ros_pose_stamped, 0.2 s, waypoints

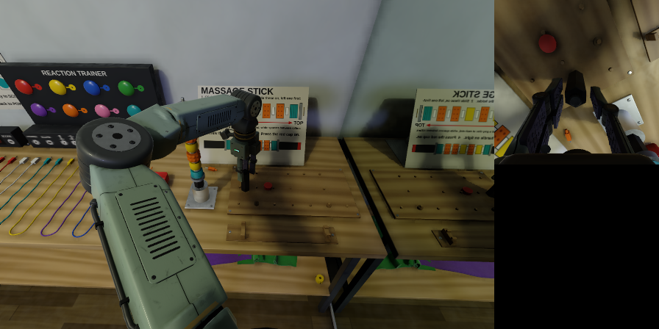R 792 136 83, 0 0 -100, -94 35 0, 40. Base. Head 11 42. Camera 238 17 623, 73 15 -67, 20 -98 0
pose: {position: {x: 0.7921, y: 0.1365, z: 0.0834}, orientation: {x: -0.568, y: 0.823, z: 0.002, w: 0.000}}
gripper: {position: 0.0395}
base: {forward: 0.0000, left: 0.0000, turn_left: 0.000}
head: {pan: 0.201, tilt: 0.728}

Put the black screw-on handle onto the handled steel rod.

pose: {position: {x: 0.7925, y: 0.1368, z: 0.0252}, orientation: {x: -0.570, y: 0.821, z: 0.002, w: 0.001}}
head: {pan: 0.183, tilt: 0.727}
